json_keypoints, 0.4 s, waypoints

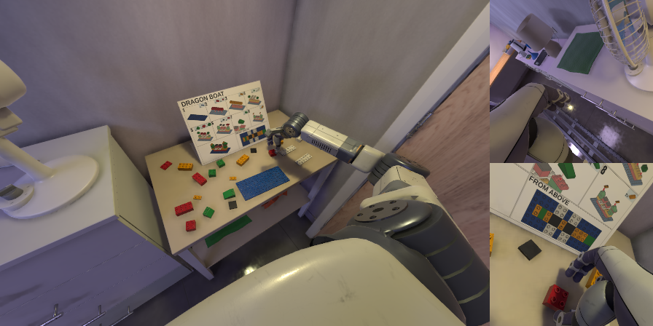R 572 -455 51, 0 0 -100, 98 -18 0, 50, tips 15 14 124, 24 79 125, 7 79 125, -10 40 66, -22 39 59. L 323 242 522, -5 4 -100, -45 -89 -2, 96, tips 15 12 123, 21 -106 124, 4 -106 125, -13 -107 122, -28 -104 102. Base. Head -29 48. Camera 119 -38 601, 58 -33 -74, -49 -87 0
{"right": {"points": [572.0, -454.8, 171.5, 537.7, -448.6, 51.5, 606.3, -461.5, 51.5], "thumb": [15.0, 14.3, 124.4], "index": [23.8, 79.2, 125.4], "middle": [6.5, 79.0, 125.4], "ring": [-9.7, 40.0, 66.4], "little": [-21.6, 38.9, 59.5]}, "left": {"points": [328.8, 236.8, 641.5, 296.6, 190.3, 520.7, 349.3, 293.6, 522.7], "thumb": [15.0, 12.0, 123.1], "index": [21.1, -105.7, 124.2], "middle": [4.0, -106.2, 125.3], "ring": [-12.6, -106.9, 121.5], "little": [-28.2, -104.4, 102.2]}, "base": [0.0, 0.0, 0.000], "head": [-0.511, 0.840]}

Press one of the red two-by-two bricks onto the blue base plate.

{"right": {"points": [572.3, -454.4, 160.2, 540.7, -449.0, 40.2, 603.8, -460.3, 40.3], "thumb": [15.0, 19.2, 124.4], "index": [23.8, 74.2, 125.4], "middle": [6.5, 74.0, 125.4], "ring": [-9.7, 40.0, 66.6], "little": [-21.5, 38.9, 59.2]}, "left": {"points": [328.7, 236.7, 641.5, 296.6, 190.2, 520.8, 349.2, 293.6, 522.7]}, "base": [0.0, 0.1, 0.000], "head": [-0.509, 0.840]}
